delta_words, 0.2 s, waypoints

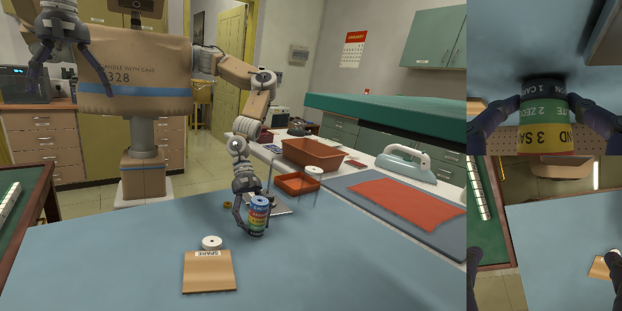R -351 72 527, 0 100 0, 95 0 33, 126, tips 0 -74 146, 0 74 147. L 96 399 529, 25 71 -65, 93 0 36, 41, tips 0 29 145, 0 -29 146. Base. Camera 425, 3 35 94, 100 -8 0

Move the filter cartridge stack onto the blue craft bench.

R right 0 L down 5 close 15t500468487i500546477 B500500500
